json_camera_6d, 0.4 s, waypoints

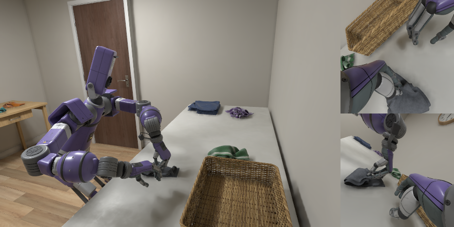R -82 289 898, 39 79 47, 75 -57 33, 36, tips 15 21 125, 21 72 125, 4 73 125, -13 73 121. L -64 272 1052, -29 84 46, -83 -46 32, 0, tips 15 -36 125, 21 -51 126, 9 -52 125, -11 -42 119. Base. Camera 1393, -5 -95 -30
{"right": {"position": [-0.082, 0.289, 0.898], "rotation": [-0.526, -0.229, 0.819, 0.755, -0.570, 0.325], "gripper": 0.036, "thumb": [0.015, 0.021, 0.125], "index": [0.021, 0.072, 0.125], "middle": [0.004, 0.073, 0.125], "ring": [-0.013, 0.073, 0.121]}, "left": {"position": [-0.064, 0.272, 1.052], "rotation": [-0.478, 0.286, -0.831, -0.829, -0.459, 0.319], "gripper": 0.000, "thumb": [0.015, -0.036, 0.125], "index": [0.021, -0.051, 0.126], "middle": [0.009, -0.052, 0.125], "ring": [-0.011, -0.042, 0.119]}, "base": [0.000, 0.000, 0.000]}

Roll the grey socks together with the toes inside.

{"right": {"position": [-0.083, 0.290, 0.898], "rotation": [-0.526, -0.229, 0.819, 0.755, -0.570, 0.325], "gripper": 0.037, "thumb": [0.015, 0.021, 0.125], "index": [0.021, 0.072, 0.125], "middle": [0.004, 0.073, 0.125], "ring": [-0.013, 0.073, 0.122]}, "left": {"position": [-0.063, 0.273, 1.052], "rotation": [-0.476, 0.284, -0.832, -0.831, -0.456, 0.320], "gripper": 0.000, "thumb": [0.020, -0.078, 0.103], "index": [0.018, -0.026, 0.113], "middle": [0.005, -0.040, 0.119], "ring": [-0.012, -0.044, 0.120]}, "base": [0.000, 0.000, 0.000]}
